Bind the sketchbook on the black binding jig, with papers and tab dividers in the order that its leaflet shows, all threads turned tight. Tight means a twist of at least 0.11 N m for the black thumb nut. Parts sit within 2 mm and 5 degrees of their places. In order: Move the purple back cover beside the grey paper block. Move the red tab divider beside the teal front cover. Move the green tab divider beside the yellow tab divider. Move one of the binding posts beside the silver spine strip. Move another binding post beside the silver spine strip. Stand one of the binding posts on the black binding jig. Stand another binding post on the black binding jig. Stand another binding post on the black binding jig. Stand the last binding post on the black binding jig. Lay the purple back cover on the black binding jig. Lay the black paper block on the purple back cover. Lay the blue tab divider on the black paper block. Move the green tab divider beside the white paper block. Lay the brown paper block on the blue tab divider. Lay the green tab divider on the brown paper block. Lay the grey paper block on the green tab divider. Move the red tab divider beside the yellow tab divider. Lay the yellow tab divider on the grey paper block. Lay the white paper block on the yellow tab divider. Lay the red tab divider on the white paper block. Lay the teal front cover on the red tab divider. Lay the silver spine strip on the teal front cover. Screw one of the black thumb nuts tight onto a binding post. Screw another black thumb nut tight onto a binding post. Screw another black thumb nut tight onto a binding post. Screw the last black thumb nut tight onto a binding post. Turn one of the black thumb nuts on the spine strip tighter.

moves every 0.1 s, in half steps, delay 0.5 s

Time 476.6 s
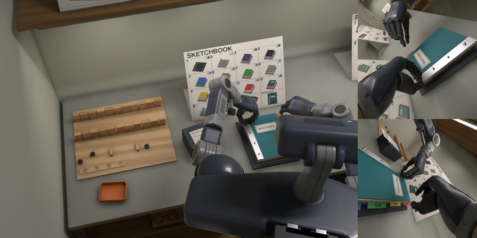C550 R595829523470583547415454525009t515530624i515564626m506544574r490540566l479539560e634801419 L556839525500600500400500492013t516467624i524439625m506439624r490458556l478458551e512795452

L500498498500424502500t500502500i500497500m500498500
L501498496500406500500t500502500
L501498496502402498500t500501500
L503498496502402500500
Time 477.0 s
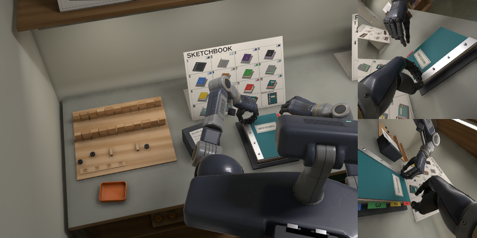C550 R595829523470583547415454525009t515530624i515564626m506544574r490540566l479539560e634801419 L556838525500600500401500487014t516467624i524438625m506438625r490457556l478458551e511796451

L505498497500402500500
L505500497500402500500r500500501l500500501
L502500498500402500500t500501500m500499500r500501502l500501504
L502500498500402502500
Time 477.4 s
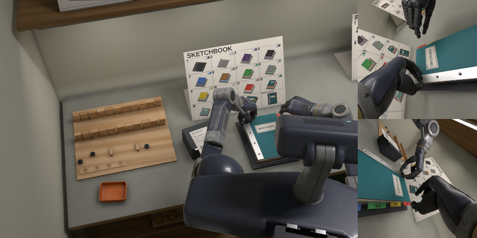C550 R595829523470583547415454525009t515530624i515564626m506544574r490540566l479539560e634801419 L556838524500600500429500430019t516470624i524435625m506436625r490458557l478458551e511809438

L502500498500400502500r500500502l501501502
L502500498500400502500t500501500i500499500r500500502l501501501
L502500498500402502500e559450552
L502500498500402502500
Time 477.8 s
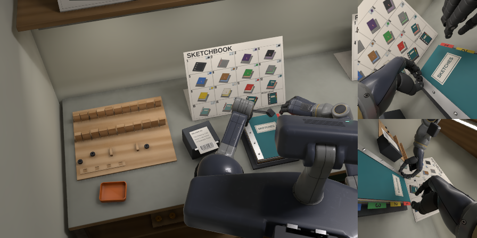C550 R595829523470583547415454525009t515530624i515564626m506544574r490540566l479539560e634801419 L556838524500600500495500400019t516470624i524435625m506436625r490458558l478459552e518812433

L500500498500402500500
L503500496498434500500t500499500
L501500494498476502500
hold
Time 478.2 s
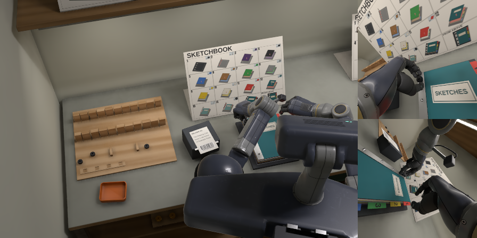C550 R595829523470583547415454525009t515530624i515564626m506544574r490540566l479539560e634801419 L557838525500600501564500424021t516471624i524435625m506435625r490459560l479460555e530806440

L499500496500500500500
Li499500501
Li499501501m500501501r500501506l500501505
L498500498500504500500t499497500i500504500m500504500
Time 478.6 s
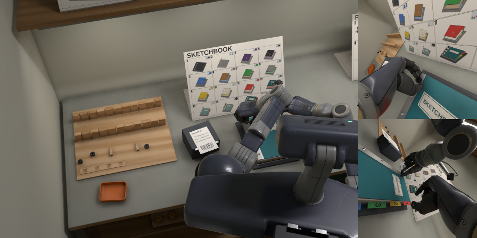C550 R595829523470583547415454525009t515530624i515564626m506544574r490540566l479539560e634801419 L557838525499600500593501462021t516471624i524435625m506435625r490459560l479460555e540795447

L498500498500508500500i500506500
L498500498498512498500t499497501m500504500
L498500498498516498500t500499500i500501500m500501500
L498502498500524500500t501494498i500501499m500502499r500500498l501499499
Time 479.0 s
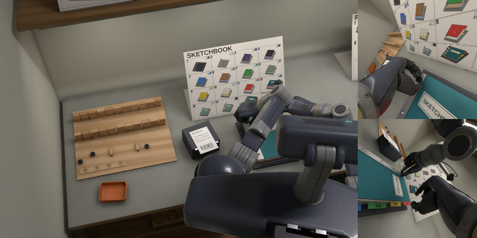C550 R595829523470583547415454525009t515530624i515564626m506544574r490540566l479539560e634801419 L557838524499600501593501462021t516471624i523435626m506435625r490459562l479461556e540795447

L500502498500534500500t501489496i499503498m500504498r500500497l501500497
L498500498500560500500t501488496i499504498m500505498
L498500498500588500500t500489497i499506499m499506498r500500497l501500497
L498500498500604500500r500500497l501500497
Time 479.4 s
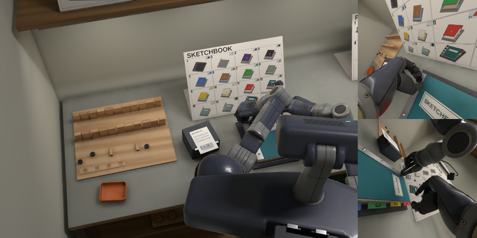C550 R595829523470583547415454525009t515530624i515564626m506544574r490540566l479539560e634801419 L557838524500600500589500455015t515469625i524439626m506439625r490460566l478461560e538797446

L496500497500608500500t499490497
L496502497500608500500m500505498r499500497l500500498
L498502498500608500500
L498502498500608500500t498489497i500504498r500499497l500500498e452496507
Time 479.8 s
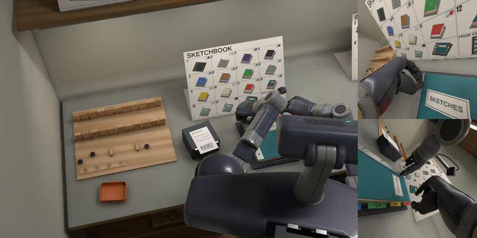C550 R595829523469583547415454525009t515530624i515564626m506544574r490540566l479539560e634801419 L557838524500600500561500421013t517467624i523439625m506439625r491460563l479461557e530806439

L496502497500608500500
L496502499500608498500
L496500499498608498500t497490497r499499498l500499499
L496500501500606500500
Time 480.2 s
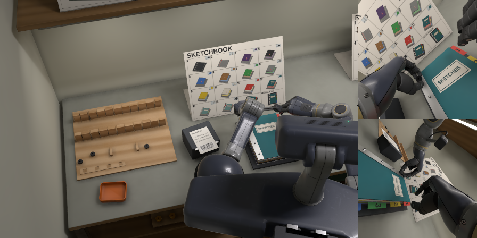C550 R595829523469583547415454525009t515530624i515564626m506544574r490540566l479539560e634801419 L557838524499600500484500401012t517467624i523440625m506440625r490460560l479461554e518812433

L498500502500602498500
L498498500500572498500r500498499l500499499
L498498498500530498500
L498498498
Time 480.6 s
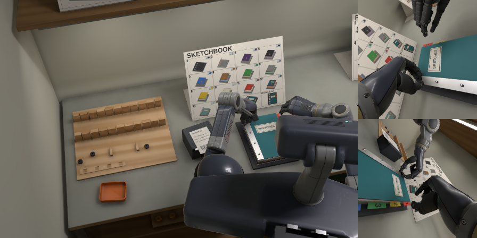C550 R595829523470583547415454525009t515530624i515564626m506544574r490540566l479539560e634801419 L556839524499600500418499443012t517467624i524440625m506440625r490459557l479461552e511806441

hold
Lt496491497m500504498l500499500
L498498498500496500500t498496499i499503499m500502499
L498500498500490500500t500501500i500499500m500499500l500501500
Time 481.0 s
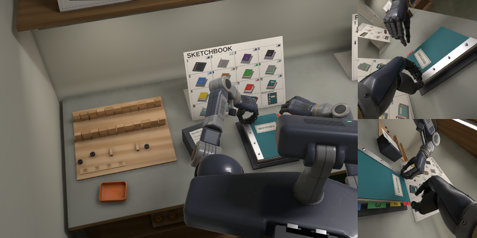C550 R595829523470583547415454525009t515530624i515564626m506544574r490540566l479539560e634801419 L557839525500600500400500491012t517467624i524439625m506440625r490457556l478459551e511795452

L498500498500462502500t500502500i500498500m500499500l500501500
L498498498500426502500t500503500i500496500m500498500
L498498498500408500500i500498500m500498500
L501498496500402500500
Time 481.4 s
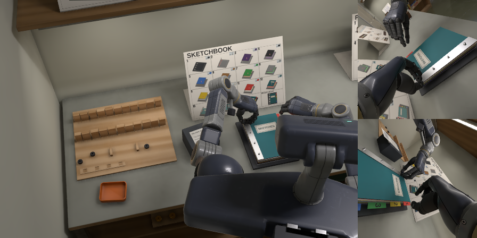C550 R595829523470583547415454525009t515530624i515564626m506544574r490540566l479539560e634801419 L556838524500600500400500490013t516467624i524439625m506439625r490457556l478458551e511795452

L505498497500402500500
L505498497502402500500
L503498496502402500500m500499500r500500501
L502500498500402500500r500501502l501500501
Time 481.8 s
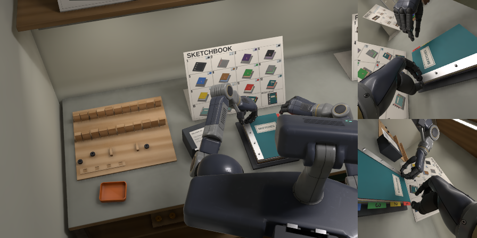C550 R595829523470583547415454525009t515530624i515564626m506544574r490540566l479539560e634801419 L556838525499600500416499446019t516470624i524435625m506437625r490457556l478459551e510805442

L502500498500402500500t500501500l501500503
L504500499500402502500m500499500
L502500498500400502500r500500502
L502500498500400502500l500500501
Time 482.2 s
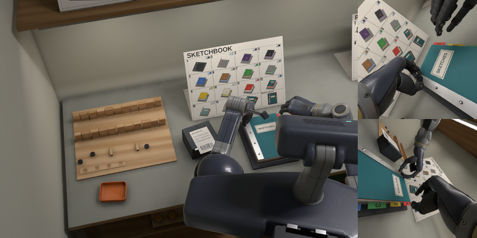C550 R595829523470583547415454525009t515530624i515564626m506544574r490540566l479539560e634801419 L556838524500600500475500403020t516470624i524435625m506436625r490457556l478459551e515812433

L502500498500400502500r500500502
L502502498498402502500r500501501l500501501
L503500496498432500500r500501501
L501500494500472500500
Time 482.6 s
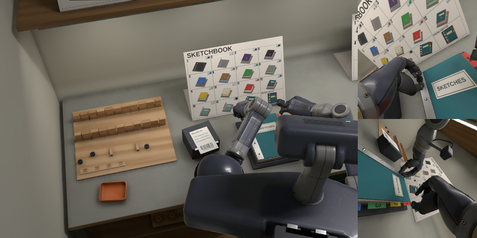C550 R595829523470583547415455525009t515530624i515564626m506544574r490540566l479539560e634801419 L556838524500600500548500412021t516471624i524435625m506435625r490458558l478459554e526808437

Li500499500
hold
Lt499500500i499500500r500501506l501500504
L500500498498502500500t499496500i500504500m501504500l501500505
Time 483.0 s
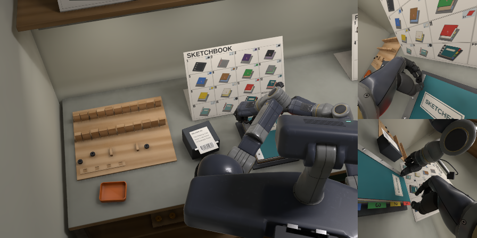C550 R595829523470583547415454525009t515530624i515564626m506544574r490540566l479539560e634801419 L557838525500600501592500460021t516471624i524435625m506435625r490459560l478460555e540795447

L500500498498506500500
L498500498500512500500
L498500498500516500500t499500500i500499500m500499500
L498500498500524500500t500495499i499501500m499502499r500500499l500500499
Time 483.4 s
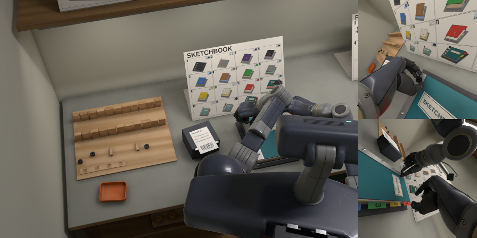C550 R595829523470583547415454525009t515530624i515564626m506544574r490540566l479539560e634801419 L557839524500600501593501462021t516471624i524435625m506435625r490459562l478461556e540795447

L498500498500534500500t501490497i499503499m499504498r500500497l500500497
L498500498500556500500t501488496i499505498m500505498e453540476
L496502497500586500500t500490497r500500497l501500497
L496500497500602500500t499490497i499504499m500505498r500500497l501499498
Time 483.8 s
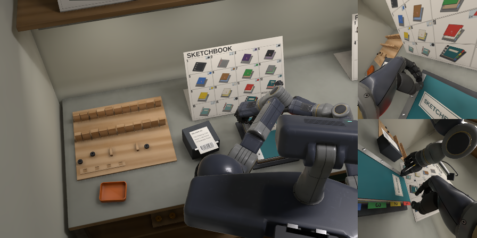C550 R595829523469583547415454525009t515530624i515564626m506544574r490540566l479539560e634801419 L557838524499600500589501455016t515469624i524439625m507438625r490460566l479461560e539797446

L496500497500606500500r500500497l501499498
L496500499500608500500t498490497r500500497l500500498
L496500499500608500500
L496500499500606500500t497490497i500505499r500500497l500500498
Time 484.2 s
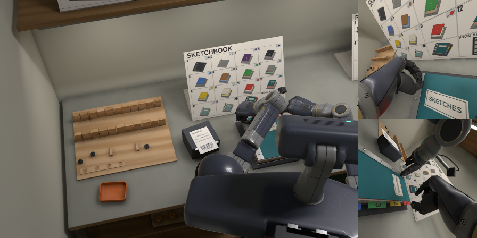C550 R595829523469583547415454525009t515530624i515564626m506544574r490540566l479539560e634801419 L557839524500600500562500422012t517467623i523440624m506439624r490460563l479461557e529806440

L496500499500606498500
L496500499500608498500
L496500501500608498500t497490497m500505499r500499498l500499498
L496500501500606500500
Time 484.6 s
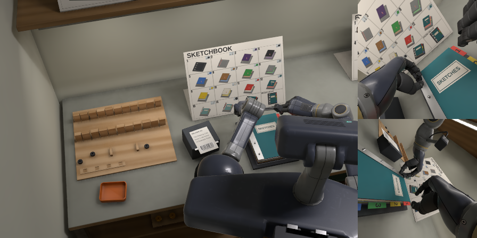C550 R595829523469583547415454525009t515530624i515564626m506544574r490540566l479539560e634801419 L557838524499600499486499401012t517467624i523439625m506439624r490460560l479460554e517812433

L496500501500602500500
L498498500500576498500r499498499l500499499
L498498500498534498500
hold
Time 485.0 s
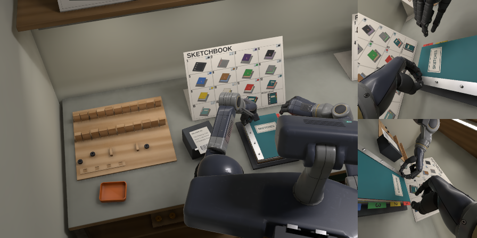C550 R595829523470583547415454525009t515530624i515564626m506544574r490540566l479539560e634801419 L557839524499600500419499442012t516467624i524440625m506439624r491460558l479460552e511806441

hold
Lt497491497m500504498r500499500
L498500498500494500500t498496499i499503499m500502499
L498500498500484500500t500501500i500499500m500501500r500501500
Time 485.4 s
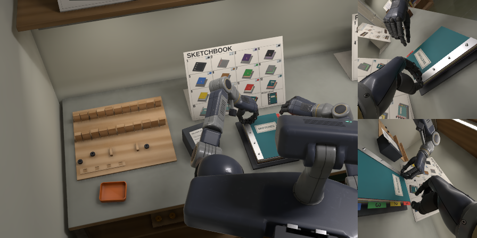C550 R595829523470583547415454525009t515530624i515564626m506544574r490540566l479539560e634801419 L556839525500600500400500491013t516467624i524439625m506440625r490458556l478458551e511795452

L498500498500452502500t500502500i500498500m500499500r500501500
L498498498500418502500t500503500i500496500m500497500
L498498498500404500500
L501498496502402500500t500501500
L505498497502402500500
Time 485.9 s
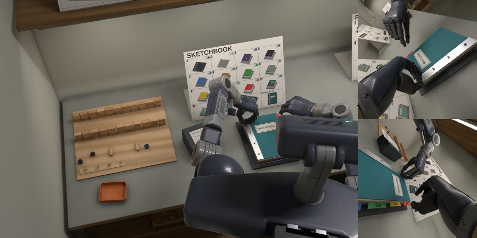C550 R595829523470583547415454525009t515530624i515564626m506544574r490540566l479539560e634801419 L556839524500600500401500488013t516467624i524439625m506439625r490457556l478458551e511797451

L505498497500402500500
L503498496500402500500i500499500r500500501l500501501
L502500498500402500500r500501502
L502500498502402500500t500501500l500501501e542484519
